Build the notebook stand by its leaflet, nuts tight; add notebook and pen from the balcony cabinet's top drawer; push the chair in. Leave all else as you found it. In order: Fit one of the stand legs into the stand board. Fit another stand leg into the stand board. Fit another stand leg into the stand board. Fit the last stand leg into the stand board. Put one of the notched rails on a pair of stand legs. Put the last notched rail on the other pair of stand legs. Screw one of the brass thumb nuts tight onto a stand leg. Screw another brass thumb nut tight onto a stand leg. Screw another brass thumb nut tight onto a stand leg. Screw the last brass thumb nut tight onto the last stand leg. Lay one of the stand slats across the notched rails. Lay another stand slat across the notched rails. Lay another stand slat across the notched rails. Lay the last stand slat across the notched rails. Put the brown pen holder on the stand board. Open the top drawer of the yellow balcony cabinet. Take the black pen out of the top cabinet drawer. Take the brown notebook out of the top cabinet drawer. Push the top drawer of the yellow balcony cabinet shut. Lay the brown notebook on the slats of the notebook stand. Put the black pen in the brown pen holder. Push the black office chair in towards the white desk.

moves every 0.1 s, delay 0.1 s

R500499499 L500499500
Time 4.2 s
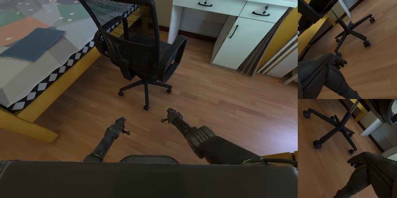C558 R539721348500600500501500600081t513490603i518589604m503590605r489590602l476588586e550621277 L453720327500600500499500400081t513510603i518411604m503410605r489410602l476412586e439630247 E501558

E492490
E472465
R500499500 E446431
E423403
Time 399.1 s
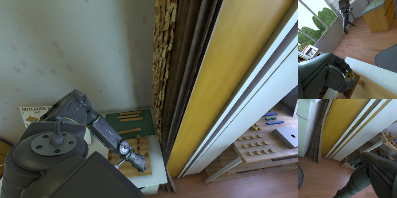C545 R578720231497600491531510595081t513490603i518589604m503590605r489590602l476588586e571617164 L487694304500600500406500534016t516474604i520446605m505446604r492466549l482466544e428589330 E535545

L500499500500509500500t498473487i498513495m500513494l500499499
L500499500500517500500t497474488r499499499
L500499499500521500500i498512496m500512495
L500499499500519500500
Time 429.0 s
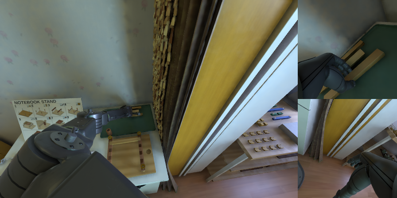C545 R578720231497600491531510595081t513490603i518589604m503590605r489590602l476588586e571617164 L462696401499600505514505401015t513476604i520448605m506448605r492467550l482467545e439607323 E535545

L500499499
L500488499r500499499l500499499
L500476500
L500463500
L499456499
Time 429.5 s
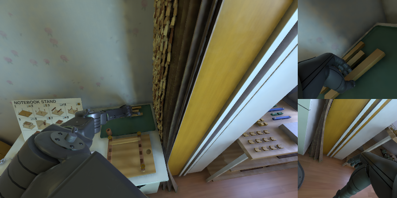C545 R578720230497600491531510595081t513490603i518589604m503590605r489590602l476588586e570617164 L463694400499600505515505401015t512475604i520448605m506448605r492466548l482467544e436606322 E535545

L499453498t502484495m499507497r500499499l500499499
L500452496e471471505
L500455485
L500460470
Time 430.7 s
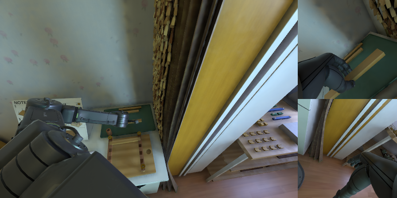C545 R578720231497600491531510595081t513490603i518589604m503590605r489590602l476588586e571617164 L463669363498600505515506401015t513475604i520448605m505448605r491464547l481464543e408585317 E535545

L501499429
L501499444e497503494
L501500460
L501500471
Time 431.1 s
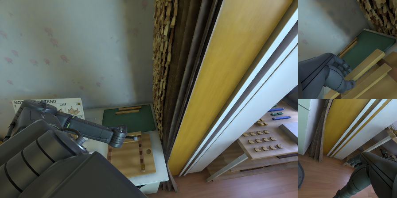C545 R578720231497600491531510595081t513490603i518589604m503590605r489590602l476588586e571617164 L464669340499600505516505401015t513475604i520448605m505448605r491464547l481464543e405585313 E535545

L500500477
L500501479e497508491
L500508481e498514488
L500514483
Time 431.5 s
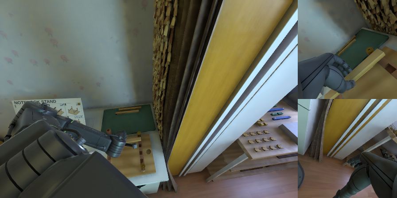C545 R578720231497600491531510595081t513490603i518589604m503590605r489590602l476588586e571617164 L464669332499600505516505401015t513475604i520448605m505448605r491464547l481464543e404586312 E535545

L500513488
L500508493
hold
hold
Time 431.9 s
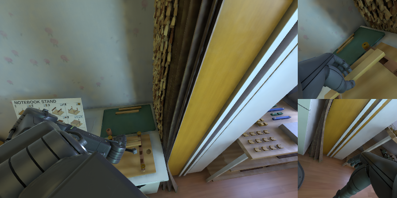C545 R578720231497600491531510595081t513490603i518589604m503590605r489590602l476588586e571617164 L464673328499600505516505401015t513475604i520448605m505448605r491464547l481464543e404590309 E535545

hold
Lt503484495
L500500499
L500502500501499498500
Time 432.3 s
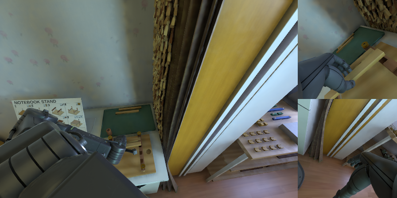C545 R578720231497600491531510595081t513490603i518589604m503590605r489590602l476588586e571617164 L464673328499600504516504401015t513475604i520448605m505448605r491464547l481464543e404590309 E535545

L501505500501499496500
L501506500501500495500
L501507500501500496500
L500507500501500497500
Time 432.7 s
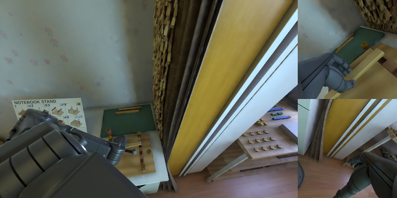C545 R578720231497600491531510595081t513490603i518589604m503590605r489590602l476588586e571617164 L464674328503600505517505402015t513476604i520448605m505448605r491464547l481464543e404591308 E535545

L500507500
L500507500
L499507499
L498505499
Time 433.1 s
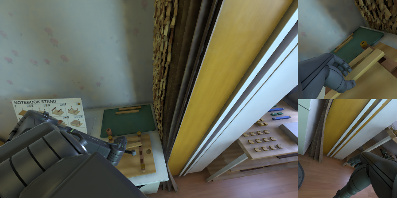C545 R578720231497600491531510595081t513490603i518589604m503590605r489590602l476588586e571617164 L464677328505600506517505402015t513476604i520448605m505448605r491464547l481464543e404592308 E535545

L497504499
L497503499500500502500
L498504499499500503500
L500506499499500504500
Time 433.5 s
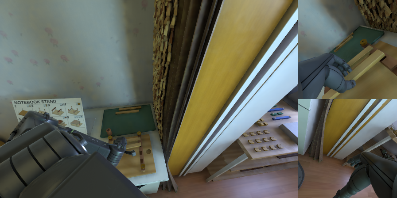C545 R578720231497600491531510595081t513490603i518589604m503590605r489590602l476588586e571617164 L464678328504600506517505402015t514475604i520448606m505448605r491464547l481464543e404592307 E535545

L501508499499500505500
hold
Lt501485496i498509497
hold
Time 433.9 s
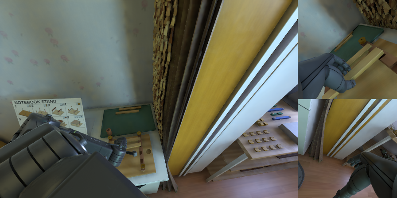C545 R578720231497600491531510595081t513490603i518589604m503590605r489590602l476588586e571617165 L464679328500600505517505402015t514475604i520447606m505448604r491464547l481464543e405595307 E535545

hold
L500500500
L499496500
L499493500
L499490500t500485495
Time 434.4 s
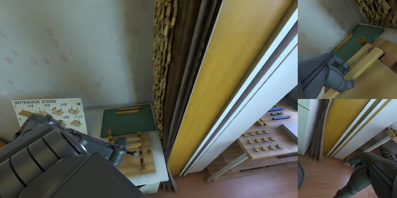C545 R578720231497600491531510595081t513490603i518589604m503590605r489590602l476588586e571617164 L464679328499600505517505402015t514475604i519448605m505448605r491464547l481464543e405595307 E535545

L500488499
L501488499
L500491499
L500495500
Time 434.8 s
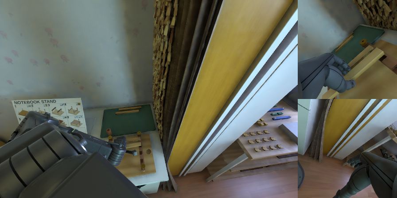C545 R578720231497600491531510595081t513490603i518589604m503590605r489590602l476588586e571617164 L464676328499600505517505402015t513475604i519448605m505448605r491464547l481464543e405593308 E535545

hold
hold
L501500499500501502500e499505495
L500501499499502504500e498510487
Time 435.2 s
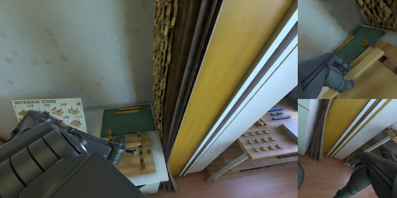C545 R578720231497600491531510595081t513490603i518589604m503590605r489590602l476588586e571617164 L464675328499600505517505402015t513475604i519448605m505448605r491464547l481464543e404592308 E535545

L501503499499502505500e497516480
L499504499499501505500e496517477
L499505499e498514481
L499505499500500502500e499510487
